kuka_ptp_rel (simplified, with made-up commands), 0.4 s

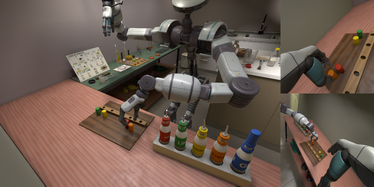R joints 96 73 -30 114 105 -95 2, 538 -363 516, 0 0 -100, 74 68 0, 119, tips 21 -14 152, 30 130 154, 6 130 155. L joints 87 44 -73 105 45 -69 50, 766 119 102, 0 0 -100, -98 22 0, 39, tips 22 -28 153, 34 -87 155, 9 -88 154. Torso joints 491. Base. Camera 1130 661 677, -55 -66 -52, -75 66 -4

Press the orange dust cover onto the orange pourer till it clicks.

R: PTP_REL {A1 -0.03, A2 0.06, A3 0.03, A4 0.00, A5 0.04, A6 0.02, A7 -0.04}
L: PTP_REL {A1 -2.33, A2 -0.23, A3 -0.43, A4 -0.92, A5 -2.27, A6 1.93, A7 0.31}
